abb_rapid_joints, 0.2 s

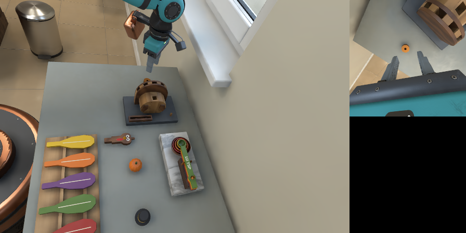R joints -17 8 102 0 70 -134, 695 193 855, 0 0 -100, -49 -87 0, 46. Camera 578 -365 1322, 29 55 -78, 96 -12 27
MoveAbsJ [-16.9,7.9,101.6,-0.2,70.0,-133.9], vmax, fine, tool0;
g_MoveTo 45.9;

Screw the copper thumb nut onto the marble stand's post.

MoveAbsJ [-18.3,9.5,104.9,-0.1,65.4,-134.7], vmax, fine, tool0;
